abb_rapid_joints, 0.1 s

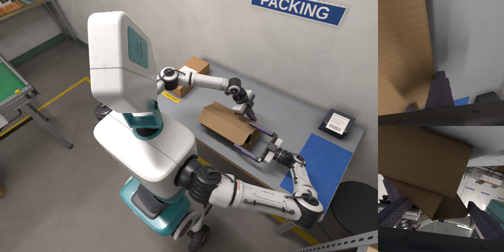R joints 62 65 -99 80 5 74 -137, 424 -194 118, 2 100 0, -99 2 -17, 127. L joints 88 -7 -100 54 -83 53 -29, 564 -176 78, 19 -42 -89, 98 5 19, 0. Torso joints 323. Base. Camera -110 -385 976, 40 43 -81, 62 -78 -10
T_ROB_R: MoveAbsJ [62.1,64.6,-98.6,80.4,4.8,73.6,-136.6], vmax, fine, tool0;
T_ROB_R: g_MoveTo 126.8;
T_ROB_L: MoveAbsJ [88.4,-7.1,-100.4,54.4,-82.9,53.2,-29.0], vmax, fine, tool0;
T_ROB_L: g_MoveTo 0.0;
Set_torso [323.0];
Set_base [0.0,0.0,0.0];

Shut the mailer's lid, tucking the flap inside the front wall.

T_ROB_R: MoveAbsJ [61.7,62.7,-97.9,77.5,4.7,74.2,-137.9], vmax, fine, tool0;
T_ROB_R: g_MoveTo 126.3;
T_ROB_L: MoveAbsJ [88.3,-7.2,-100.4,54.3,-82.8,53.3,-29.1], vmax, fine, tool0;
